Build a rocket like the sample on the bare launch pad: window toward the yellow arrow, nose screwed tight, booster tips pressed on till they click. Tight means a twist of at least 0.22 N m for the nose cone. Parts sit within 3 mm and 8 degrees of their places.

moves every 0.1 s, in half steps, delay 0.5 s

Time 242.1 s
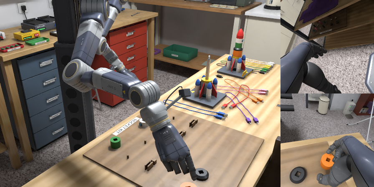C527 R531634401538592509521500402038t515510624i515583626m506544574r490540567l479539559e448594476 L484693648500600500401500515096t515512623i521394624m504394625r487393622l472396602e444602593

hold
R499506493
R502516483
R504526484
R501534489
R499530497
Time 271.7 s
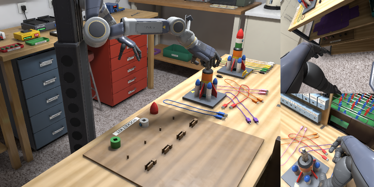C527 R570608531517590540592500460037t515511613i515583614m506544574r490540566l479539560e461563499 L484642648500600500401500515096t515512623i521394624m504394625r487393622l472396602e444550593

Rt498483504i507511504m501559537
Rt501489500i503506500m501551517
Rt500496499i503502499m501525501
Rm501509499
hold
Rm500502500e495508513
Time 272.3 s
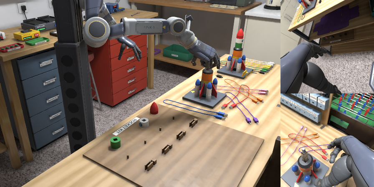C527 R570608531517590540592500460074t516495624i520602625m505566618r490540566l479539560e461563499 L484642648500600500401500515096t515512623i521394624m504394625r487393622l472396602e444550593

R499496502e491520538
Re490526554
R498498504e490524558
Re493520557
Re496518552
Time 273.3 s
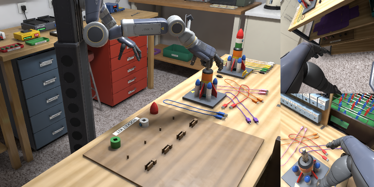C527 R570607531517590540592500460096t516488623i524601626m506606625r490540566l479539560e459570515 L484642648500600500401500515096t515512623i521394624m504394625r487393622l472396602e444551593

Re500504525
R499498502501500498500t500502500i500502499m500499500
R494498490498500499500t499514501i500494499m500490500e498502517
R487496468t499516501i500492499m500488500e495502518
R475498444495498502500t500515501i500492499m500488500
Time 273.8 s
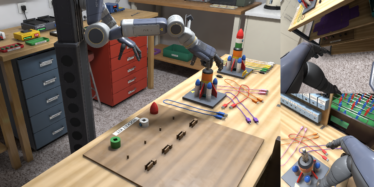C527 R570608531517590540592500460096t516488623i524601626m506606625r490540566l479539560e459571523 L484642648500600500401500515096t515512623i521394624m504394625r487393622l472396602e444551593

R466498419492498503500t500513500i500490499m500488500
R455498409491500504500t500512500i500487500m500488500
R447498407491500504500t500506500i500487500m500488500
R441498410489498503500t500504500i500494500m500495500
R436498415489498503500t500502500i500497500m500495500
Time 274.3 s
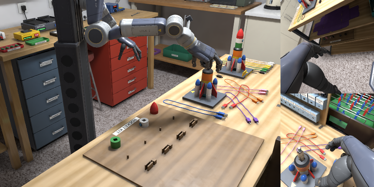C527 R568607527517591539592500460077t515502624i524593625m506596625r490540566l479539560e459572528 L484642648500600500401500515096t515512623i521394624m504394625r487393622l472396602e444551593

R431496421491500504500m500499500
R424498425491500504500t500506499i500496500m500496499r500501498l500500498
R420498429489498503500t500502500i500499500m500499500r500501500l500499500
R416498432489498503500t500507500i500496500m500496500r500500499l500500499
R414500435490500506500t500498500i500501500m500500501r500500501l500500501
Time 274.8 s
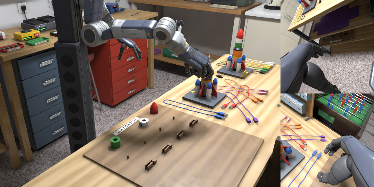C527 R554608502513594531592500461050t515514624i523578625m506581625r490540566l479539560e456572531 L484642648500600500401500515096t515512623i521394624m504394625r487393622l472396602e444551593

R413502437490500506500t500497500
R412508440491498504500m500501500r500500501
R410514444491498504500
R409524450491500504500
R408532456491500504500
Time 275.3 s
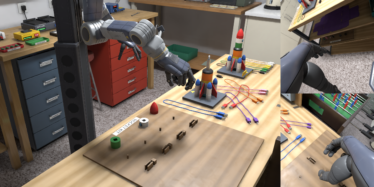C527 R532607482510597522592499462040t515520624i523575625m506577625r490540565l479539559e454573536 L484642648500600500401500515096t515512623i521394624m504394625r487393622l472396602e444551593

R408540464492498503500
R409546471492498503500
R409552475494500503500
R411556481494500503500
R415560481494500503500
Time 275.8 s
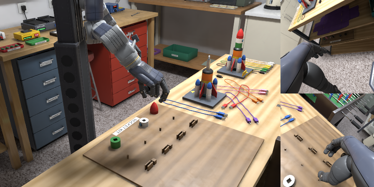C527 R508612466506599514593500462046t515516624i523577625m506577625r490540566l478539560e455573537 L484642648500600500401500515096t515512623i521394624m504394625r487393622l472396602e444551593

R423562480494500503500
R447558484495500502500
R480550490
R498530495
R503512499499500502500
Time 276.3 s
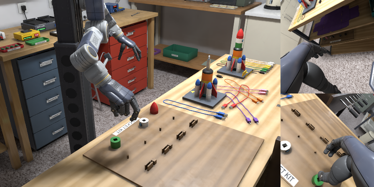C527 R483626459503600508593500463046t515516624i523577625m506577625r490540566l478539560e456573537 L484642648500600500401500515096t515512623i521394624m504394625r487393622l472396602e444551593

hold
hold
hold
hold
R504506500500504500500
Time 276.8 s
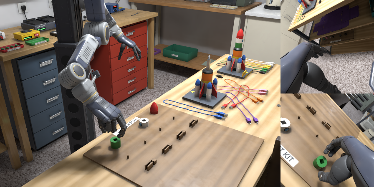C527 R474639455503600505593500463046t515516624i523577625m506577625r490540566l478539560e457572533 L484641648500600500401500515096t515512623i521394624m504394625r487393622l472396602e444551593

R510516498500508500500
R510528498500508500500
R505536498499506502500
R503530499
R502520501
R500510500498500499500
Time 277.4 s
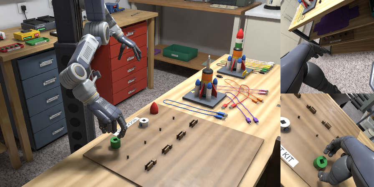C527 R475639455502600505592500462046t515516624i523577625m506577625r490540566l478539560e457572533 L484641648500600500401500515096t515512623i521394624m504394625r487393622l472396602e444551593

hold
hold
hold
hold
hold
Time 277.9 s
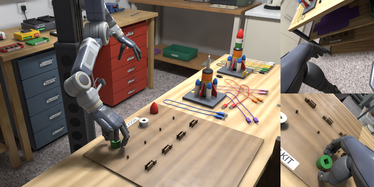C527 R476648455502600505591501458046t515516624i523577625m506577625r490540566l478539560e457572531 L484641648500600500401500515096t515512623i521394624m504394625r487393622l472396602e444551593

Rt500505500i500496500m500496500
Rt500512500i500488500m500488500
Rt500512500m500488500
Rt500503500i500499500m500499500
Rt501507498i500500499m500500498r500500498l501500498
Rt501510497i499498499m500499498r500500497
Rt501508498m500497499l501500497
R499494502t500508499i499494499m500494499r500500497
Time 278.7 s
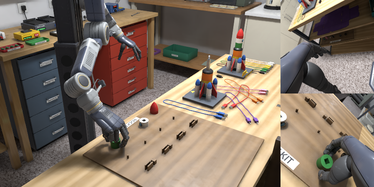C527 R476648454502600504591500458036t515521624i524572625m506573625r490540566l478539560e457572531 L484642648500600500401500515096t515512623i521394624m504394625r487393622l472396602e444551593

R499478502r500500497l501500497
R503456504r500500497
R519434507500498500500m500496499r500500497l500500498
R540422514500496500500r500501497l500500498
R562426519500494500500
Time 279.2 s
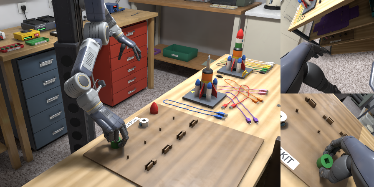C527 R476648454502600505591500458031t515525624i523571625m506571625r490540563l479539557e457572532 L484642648500600500401500515096t515512623i521394624m504394625r487393622l472396602e444551593

R577434525501492498500r500501498l500501498
R582440525501492498500
R583442527500492500500
R585446531500490500500r499501499l500501499
R585450535500490500500
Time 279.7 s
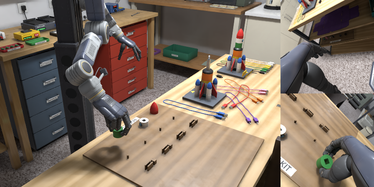C527 R481635455502600504591500459030t515524624i523570625m506569625r490540559l479539554e456573536 L484641648500600500401500515096t515512623i521394624m504394625r487393622l472396602e444551593

R585454540500490500500
R587458545501488498500t500509498r500501499l500501499
R586464552501488498500
R584470555500488500500
R582476559500488500500
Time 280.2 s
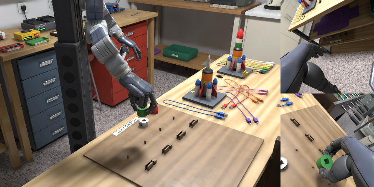C527 R503618462501600504594500466030t515524624i523570625m506569625r490541557l478540552e455572538 L484642648500600500401500515096t515512623i521394624m504394625r487393622l472396602e444551593

R580480562501488498500e505498473
R581484565501488498500
R579488566500488500500
R579488568498486499500
R578488567499486497500
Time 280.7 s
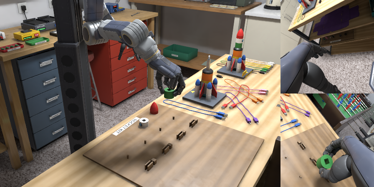C527 R527608474501600505597500477030t515524624i523570625m506570625r490543556l478542550e455573534 L484642648500600500401500515096t515512623i521394624m504394625r487393622l472396602e444551593

R575484573501486498500
R569480576500488500500
R561476582500488500500
R552472586501486498500
R543468590501486498500
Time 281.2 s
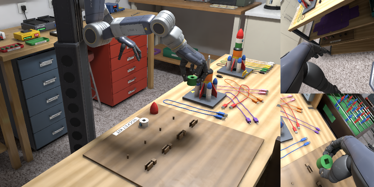C527 R550604491500600505599501488030t515524624i523570625m506570625r490543556l478542550e459572526 L484642648500600500401500515096t515512623i521394624m504394625r487393622l472396602e444550593

R535464593501488498500
R531466593500488500500e538486488
R525472587500488500500e539486491
R513492566e522494500
R504510545501496498500
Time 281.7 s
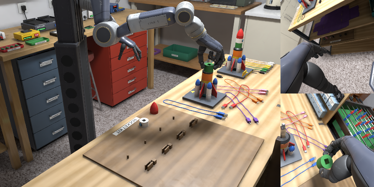C527 R569599512499600505600501501030t515524624i523570625m506570625r490543556l478542550e470569518 L484642648500600500401500515096t515512623i521394624m504394625r487393622l472396602e444550593

R498510521
hold
R497498501
hold
hold
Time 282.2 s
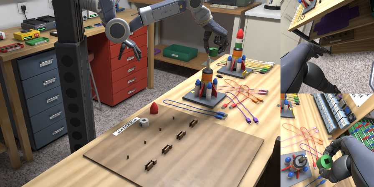C527 R577592534499600505599501511030t515524624i523570625m506570625r490543556l478542550e479566516 L484642648500600500401500515096t515512623i521394624m504394625r487393622l472396602e444551593

R496502521500498500500
R496504538502496501500
R495510540502496501500
R495518531
R495524518
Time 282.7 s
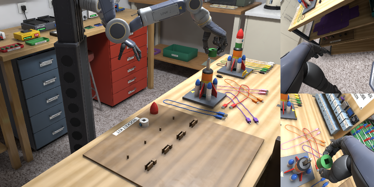C527 R577594537500600505599500512030t515524624i523570625m506570625r490543556l478542550e479567517 L484642648500600500401500515096t515512623i521394624m504394625r487393622l472396602e444550593

R497524505
R497522501500498500500
R498520499
R498526499
R497534501
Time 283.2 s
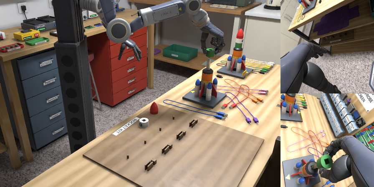C527 R576597545499600506599500515030t515524624i523570625m506570625r490543556l478542550e479567519 L484642648500600500401500515096t515512623i521394624m504394625r487393622l472396602e444550593

R497540501
R500542500
R500532500
R497520501
hold
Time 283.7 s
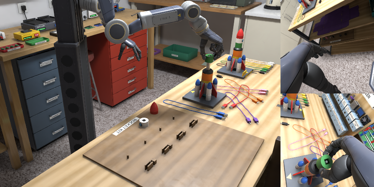C527 R576604545498600506599501515030t515524624i523570625m506569625r490543556l478542550e477568520 L484642648500600500401500515096t515512623i521394624m504394625r487393622l472396602e444550593

R498502499
hold
hold
hold
Rt500505499i500498500m500499500
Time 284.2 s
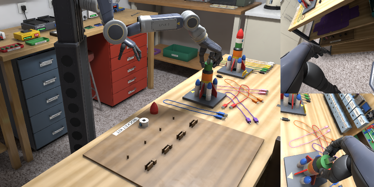C527 R576613545499600506599500515030t515524624i523569625m506569625r490543556l478542550e476568521 L484642648500600500401500515096t515512623i521394624m504394625r487393622l472396602e444550593

Rt499500500i500499500m500499500
Rt500498500i500501500m500502500
R498498499t500497500i500503500m500503500
R498482495t500497500i500504500m500504500
R501460485t500494500i500506500m500506500r500499502l500499501
R506448458r500497503l501498505
R506448431500498500500t500497500r500498506l500499504
R490462420500488500500r500499504l501498504
R470482423500476500500r500500503l501499504
R454502440500468500500r500500502l501499504
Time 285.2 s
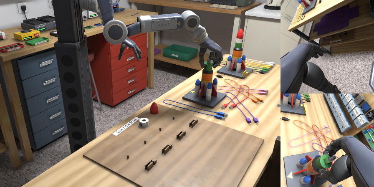C527 R576612544498600506599501515036t515521624i524572625m506572625r490543556l478542550e476568521 L484642648500600500401500515096t515512623i521394624m504394625r487393622l472396602e444551593

R446518456500466500500r500500502e471504487
R442526463500464500500r500500502
R442526465500462500500r500500502l500500501
R442526465500462500500r500500502
R442528465499464502500
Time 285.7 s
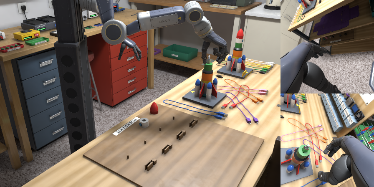C527 R574601527498600506597500524046t515516624i524577625m506577625r490540562l479539556e475567516 L484642648500600500401500515096t515512623i521394624m504394625r487393622l472396602e444551593

R442526463499464502500
R442526463500464500500
R442526465500462500500
R442526465500462500500
R442524465500464500500
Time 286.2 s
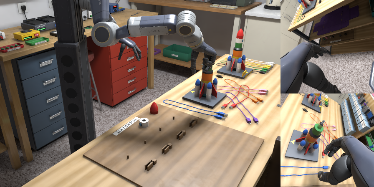C527 R559608517497600505583500555046t515516625i524577625m506577625r490540565l479539559e467569515 L484642648500600500401500515096t515512623i521394624m504394625r487393622l472396602e444551593

R442526465500464500500
R442526465499464502500
R442526465499464502500
R442524463500462500500
R442524465500462500500
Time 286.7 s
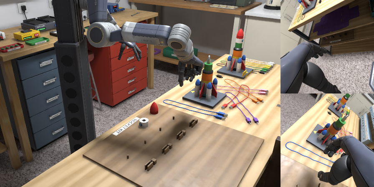C527 R543615507496600504560500580046t515516625i524577625m506577625r490540566l479539559e464569513 L484642648500600500401500515096t515512623i521394624m504394625r487393622l472396602e444551593

R442526465498464499500
R442526465498464499500
R442526465500464500500
R443526466500464500500
R444530469499464502500
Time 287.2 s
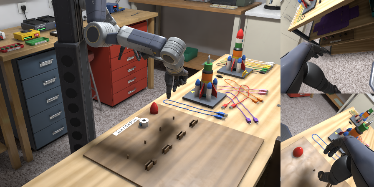C527 R528623497495600502529500596046t515516625i524577625m506577625r490540566l479539559e463567509 L484642648500600500401500515096t515512623i521394624m504394625r487393622l472396602e444551593

R447536477499468502500
R462538491500478500500
R478534504500488500500
R492520507
R497506505
